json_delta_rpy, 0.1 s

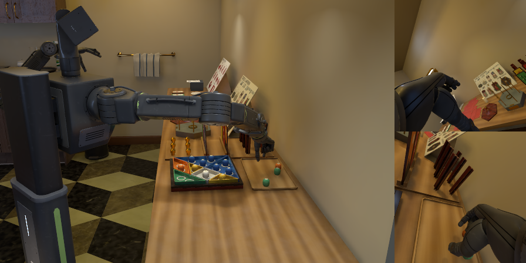R 616 -406 66, 4 2 -100, 100 8 4, 24, tips 12 14 104, 13 64 106, 5 37 62, -8 34 55, -18 33 50. L 397 430 397, 61 -22 -76, -72 26 -64, 81, tips 13 10 103, 18 -89 104, 3 -90 105, -11 -90 102, -24 -88 86. Base. Camera -541 -1108 606, 70 64 -31, 67 -74 0

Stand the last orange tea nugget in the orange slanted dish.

{"right": {"position": {"x": 10.6, "y": -8.8, "z": -2.1}, "rotation": {"roll": 0.0, "pitch": 0.0, "yaw": -3.0}}}
